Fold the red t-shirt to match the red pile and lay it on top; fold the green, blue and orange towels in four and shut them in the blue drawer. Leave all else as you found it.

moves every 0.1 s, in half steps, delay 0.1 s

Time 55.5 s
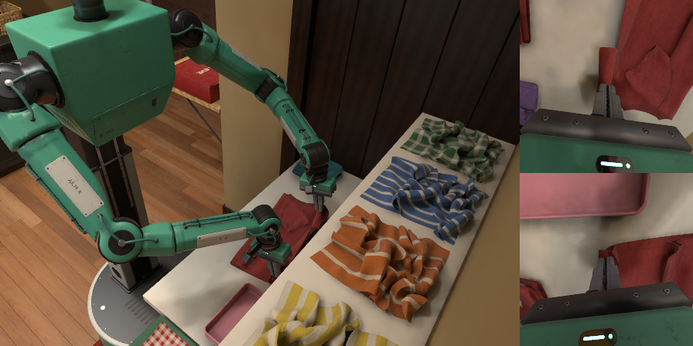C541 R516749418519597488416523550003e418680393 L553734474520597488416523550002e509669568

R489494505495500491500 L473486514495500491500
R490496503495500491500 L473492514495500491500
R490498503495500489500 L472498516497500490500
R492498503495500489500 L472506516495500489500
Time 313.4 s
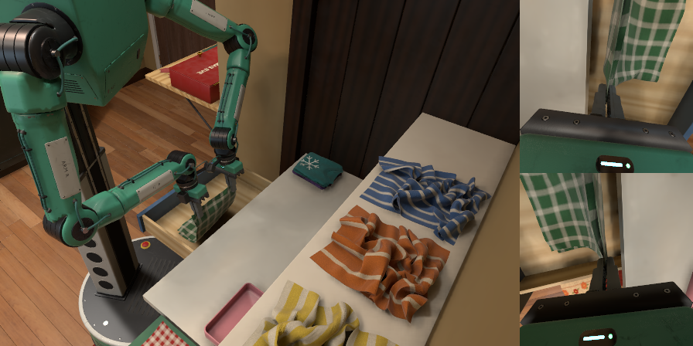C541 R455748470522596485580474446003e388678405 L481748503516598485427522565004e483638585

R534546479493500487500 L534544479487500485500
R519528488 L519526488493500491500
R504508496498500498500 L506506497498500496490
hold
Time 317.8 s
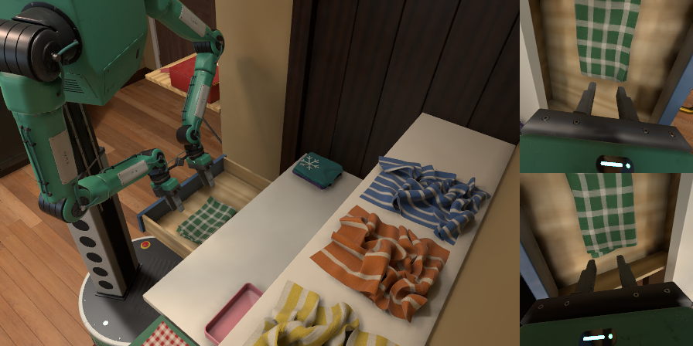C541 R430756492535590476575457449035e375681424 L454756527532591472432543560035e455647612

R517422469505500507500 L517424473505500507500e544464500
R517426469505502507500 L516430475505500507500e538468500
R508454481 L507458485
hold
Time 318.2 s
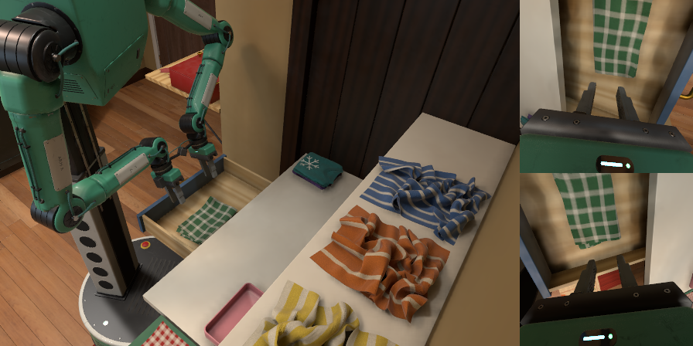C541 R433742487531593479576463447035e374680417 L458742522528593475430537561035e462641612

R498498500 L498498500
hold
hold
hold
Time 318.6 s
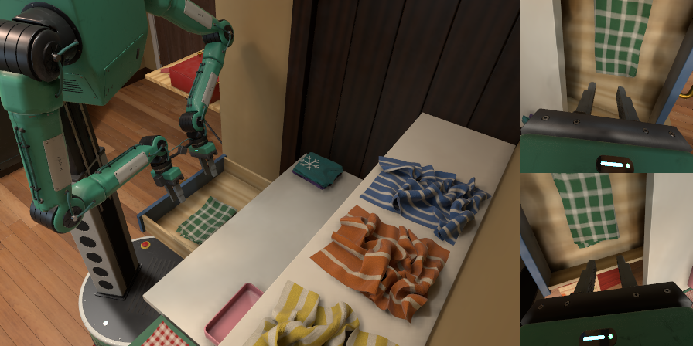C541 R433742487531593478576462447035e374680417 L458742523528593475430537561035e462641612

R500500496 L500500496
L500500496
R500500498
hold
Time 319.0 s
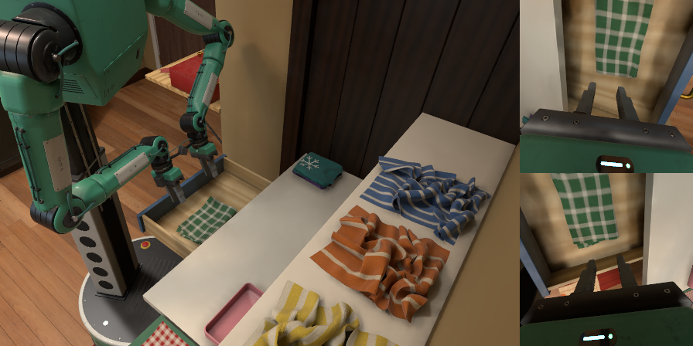C541 R433742487531593478576462447035e375680417 L458742522528593475430538561035e462641611

hold
hold
R524474476498498498503 L525474474498502498503
R552450455498496496506 L549450448496502496506
R563442446498498496500 L560442439496504496500
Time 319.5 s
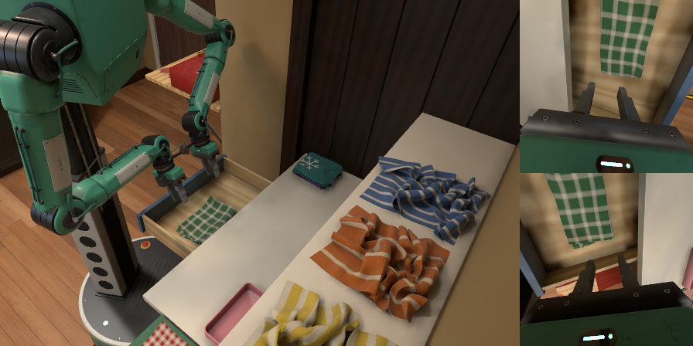C541 R441735481533592478576460449041e377680413 L465736515529592473432540561041e466639609

R563442446496498496503 L560442441496504496503
R561442449497498494500 L557440445496502496500e545474472
R557442451497498494503 L555440449496502496503
R555444453497498494500 L557442451496504496500
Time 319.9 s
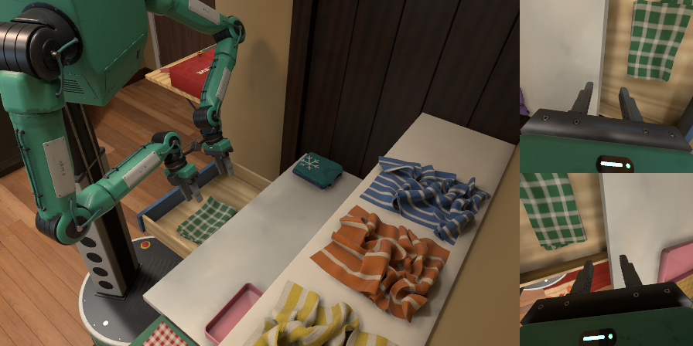C541 R455723469537590477575456451047e384678405 L479723503532590470435544562047e475634603

R557444453497498494503e543490468 L557444451494504495503
R557444453494498495500 L557444451494502495500
R557444451494498495503 L557442453496502496503
R555444453497498494500 L557442453497502494500
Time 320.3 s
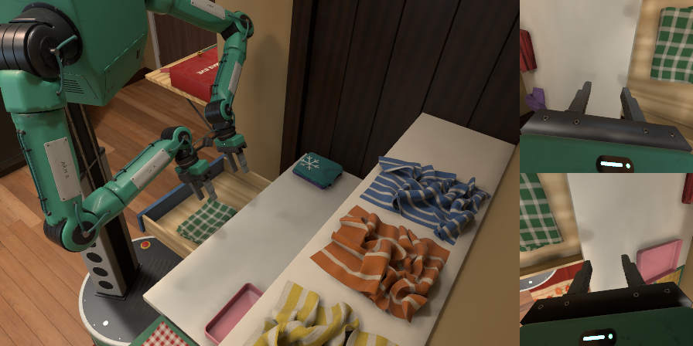C541 R466712460540588474575452454053e392676398 L490712494534588466437547562053e482628598

R552442455497498494503 L554444455495502493504e533468473
R552442457497498494500 L554442457494502495500
R554442459497500494504 L554440459494502495503
R554440463497500494500 L554440463494502495500
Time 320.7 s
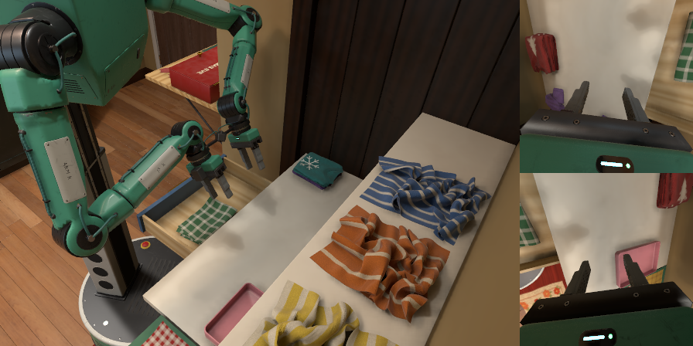C541 R479699451545585473573448455060e400673393 L503700484536585463440552561060e489621593

R555436465497498494505 L555436467494502495505
R555434471497498494500 L557432473494502495500
R556434477497498494504 L556432477495502493504
R558434481495500493500 L558434479495500493500
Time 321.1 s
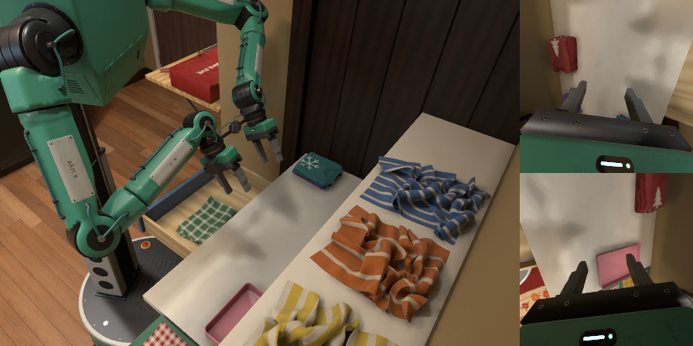C541 R492685444549583472571444458069e411669390 L516685478539582459443557559069e494613590

R560436481495500493503 L560436481494500495503
R562436484497498492500 L564434482494502495500e519452488
R562440486497498492503 L564440484495502493503
R564444484497498494500 L562444484495500493500
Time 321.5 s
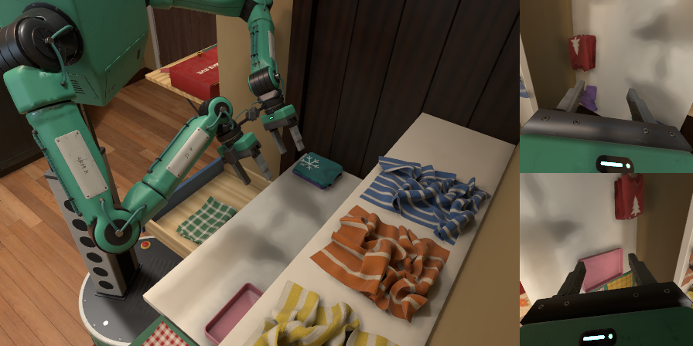C541 R506672440553579469568439460075e423665391 L530672474542579455446561557075e497604588

R564450484497498494500 L562450484494500495500
R566456482497500494500 L564456482496502496500
R566464480497500494500 L564462480496502496500
R566472480497498494500 L564470480494502495500
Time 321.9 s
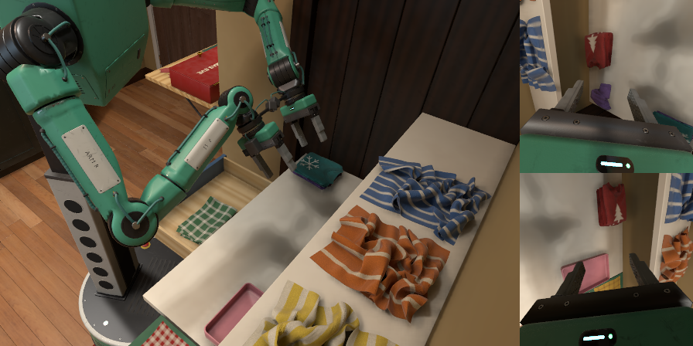C541 R521663436556576468566435462075e433659391 L545663470544576452448565556075e500598584

R566474478499498494500 L564476478494502495500
R564478478499498494500 L564480478496500496500
R566480478 L564480478496500496500e514484459
R569482476498498496500 L564480480496500496500
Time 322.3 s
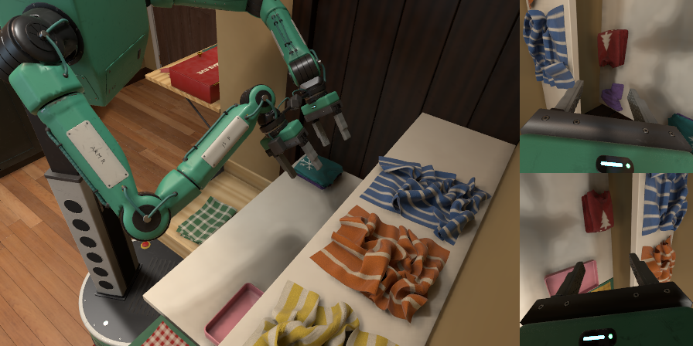C541 R536658431559574467564432464075e441654391 L560658465545573449451568554075e502596577

R569484476497498494500 L564484480496500496500
R568488478 L564490480496502496500
R564492482498500496500 L560492481
R539494490 L535494489498500498500
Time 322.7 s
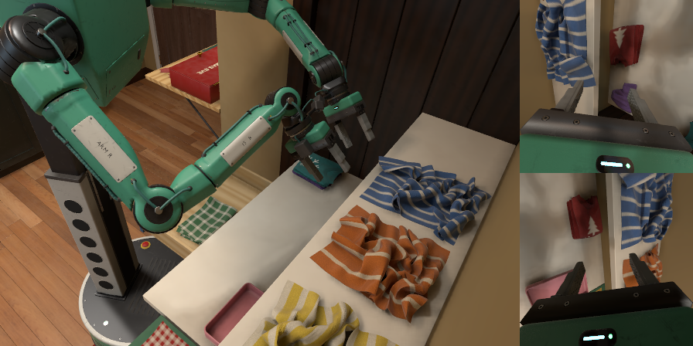C541 R552656426562571466562430466075e448649393 L575656460546571447453570553075e504595568

L508496497
hold
hold
hold
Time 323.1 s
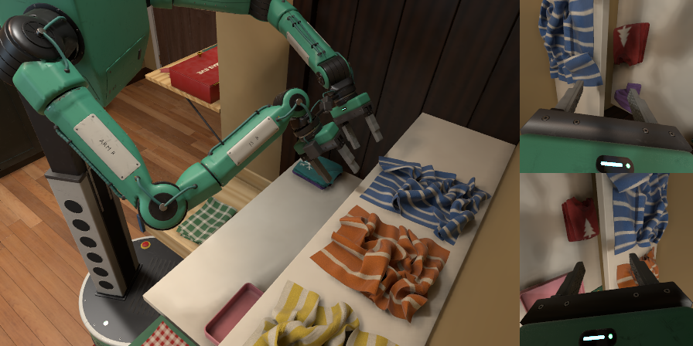C541 R553656425562571466562429466075e448648393 L576656459547571447453571553075e504595568

hold
L498500502
R498500502 L496498504
R496498504
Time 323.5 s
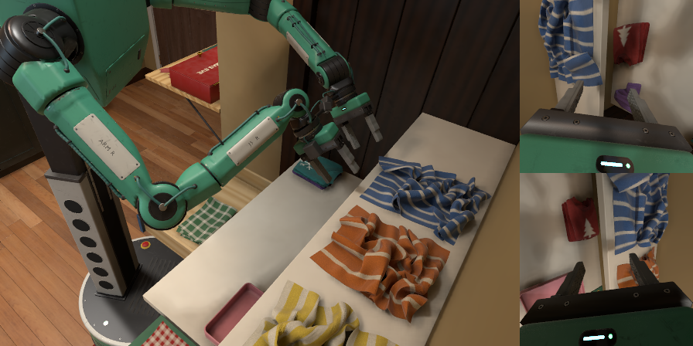C541 R554656425562571466562429466075e448648393 L576656460547571447453571553075e504595568

hold
hold
hold
R517508488 L509508489500490500500
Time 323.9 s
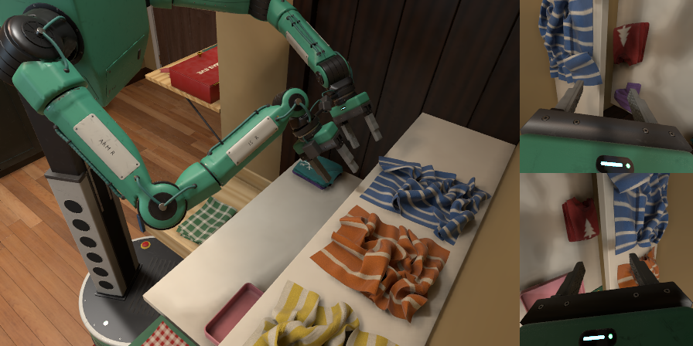C541 R553656426562571466562429466075e448648393 L576656460547571447453571553075e504595568

R534518477 L520516480500480500500
R537522473 L522520476500478500500
R530522479 L520520480500480500500
R521520486 L514520483500480500500
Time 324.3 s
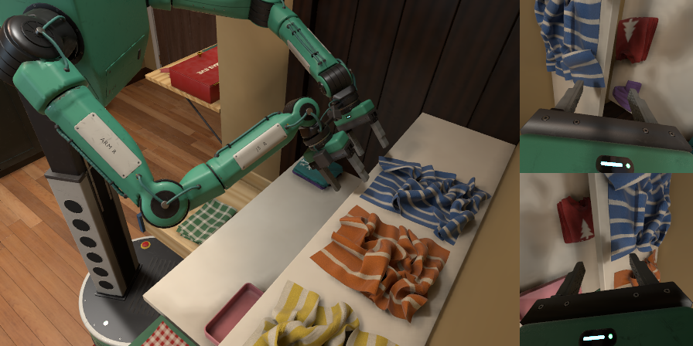C541 R561661421562571466562429466075e450647394 L582661455554571455445571545075e504599559

R515520491 L509520489500482498500
R511522493 L507522493500484498500
R509522495 L505522494500484500500
R506520497 L503520494500490500500
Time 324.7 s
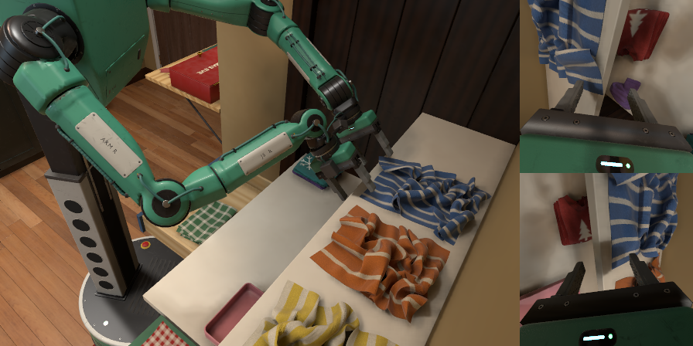C541 R565666419562571466562429466075e450647394 L584666453560571462440571537075e504602551

R502518498 L500518498500494500500
R498516502 L498516500500496500500
R498512502 L498510500
L496504502
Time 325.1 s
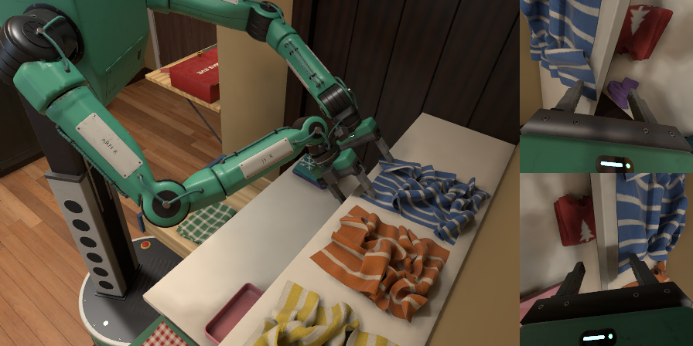C541 R565670418562571466562429466075e450648395 L584669452561571464439571536075e503605549

R496502500
L498502502
R498502500
R496502502
R489502507 L495504506
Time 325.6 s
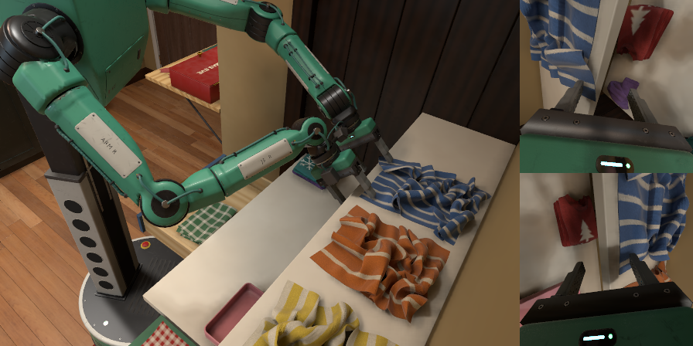C541 R565670418563570466562429466076e450648395 L584669452561570464439571535075e503605549

R481502512e496500498 L493504507
R476502518 L491504511
R476502520500500500500 L489506511
R476504520 L489506513500500500500
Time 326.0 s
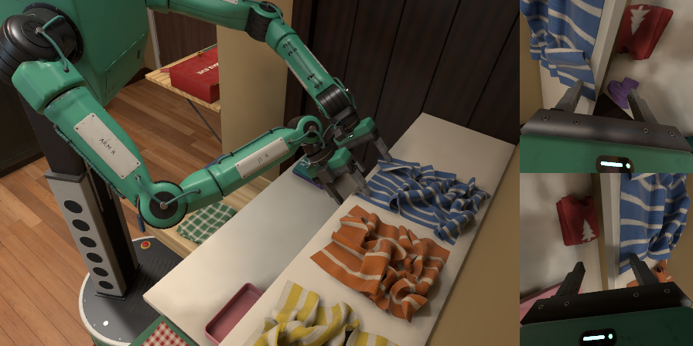C541 R562670421563570466561429466076e448649394 L583669453561570464440571535076e503605551

R476504518500500498500 L487506513500500498500
R478504518498500498500 L489506513500498498500
R480504518498500498500 L489506511498500498500e499502510
R487504513 L491504509
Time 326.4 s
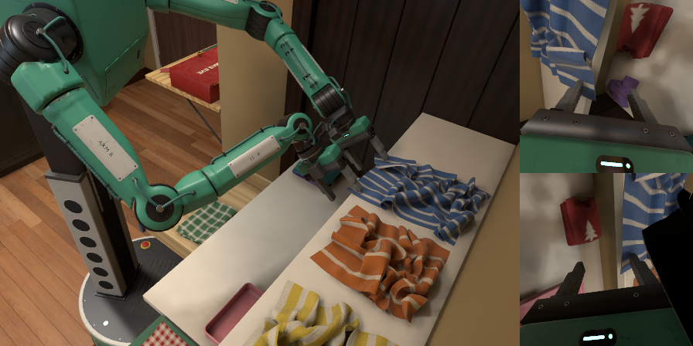C541 R557670425565567465559426468076e445652394 L581670455564568463442574534076e503606555

hold
R496502502
L498504502
hold
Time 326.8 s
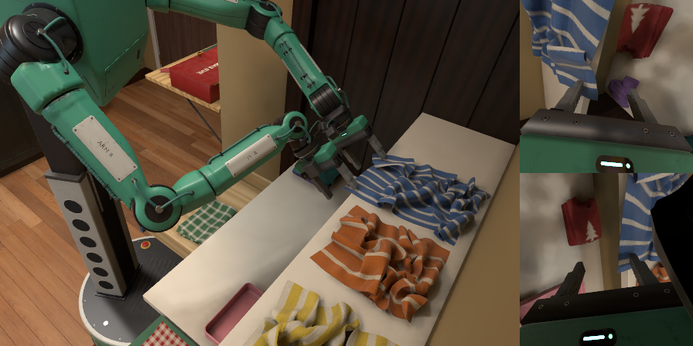C541 R556670426565567465559426468075e445652394 L581670456563567462442574534075e503605556

hold
hold
R504498496497500494495 L502502500500498498495
R511496495491500485483 L506498499497498494483
R511494493490500481500 L506496497497500494500
